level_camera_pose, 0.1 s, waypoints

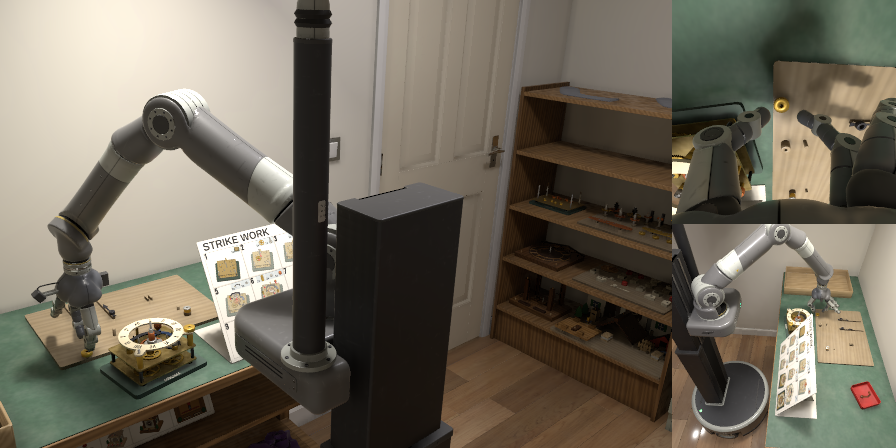R -573 779 1302, -4 100 5, -63 -6 77, 36, tips 0 -31 176, 30 122 159, 0 29 178, -30 122 159. Base. Camera 842, 1 35 94, 100 -3 0
R357695576496600505437494577036t500500500i500500500m500500500r500500500 B500500500

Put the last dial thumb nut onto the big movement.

R357702575496600504436494577036i500503497m500499500r500503497 B500500501
